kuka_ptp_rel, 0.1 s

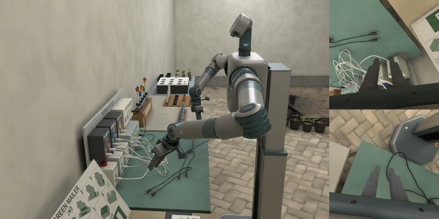R joints 62 84 -105 133 68 -61 37, 278 -400 70, -14 12 -98, -25 96 15, 24. L joints 33 89 -56 126 71 -37 7, 495 402 195, 47 -34 -81, 58 82 0, 25. Torso joints 826. Base. Camera 288 1671 887, 11 -94 -31, -99 -11 -3

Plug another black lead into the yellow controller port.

R: PTP_REL {A1 -0.05, A2 -0.83, A3 0.02, A4 0.54, A5 -0.81, A6 -0.16, A7 0.03}
